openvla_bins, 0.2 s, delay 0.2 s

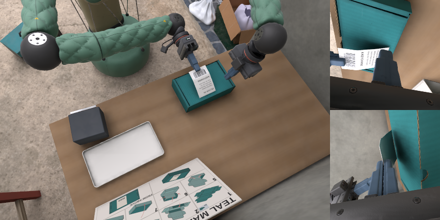R 127 -165 843, 43 90 -12, -10 18 98, 0. L 241 -129 799, -33 39 86, 45 87 -22, 0. Base. Camera 849, 2 -33 -94

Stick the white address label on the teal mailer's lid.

127 130 134 128 128 128 0 112 137 131 128 128 128 1 128 128 128
